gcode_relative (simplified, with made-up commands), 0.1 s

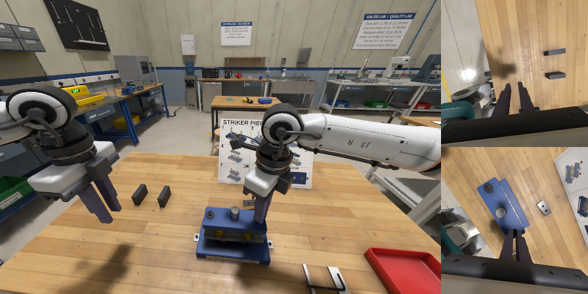R 414 -70 145, 0 0 -100, 81 -59 0, 8. L 358 303 178, 0 0 -100, 100 2 0, 20. Base. Camera 160 10 500, 86 9 -51, 11 -99 0

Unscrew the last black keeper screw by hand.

T1 G91 G1 X0.0 Y0.0 Z0.0 A0.0 B0.0 C-9.7 S22.6
